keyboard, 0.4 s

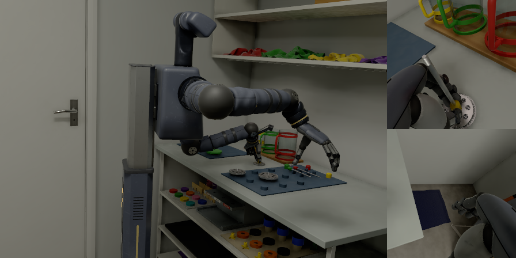R 400 325 1234, 0 100 0, 96 0 -29, 96, tips 15 -12 123, 21 106 124, 4 106 125, -13 107 122, -28 104 102. L 378 536 2077, 35 94 3, 8 0 -100, 8, tips 15 -35 123, 24 -59 125, 6 -58 124, -10 -40 61, -21 -39 55. Base. Camera 565, 1 19 98, 100 -5 0

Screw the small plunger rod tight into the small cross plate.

L> w1 e39 x8 thumb 1 -5 -3 index 0 2 -1 middle 0 2 -2 ring 0 0 -3 little -1 -1 -2
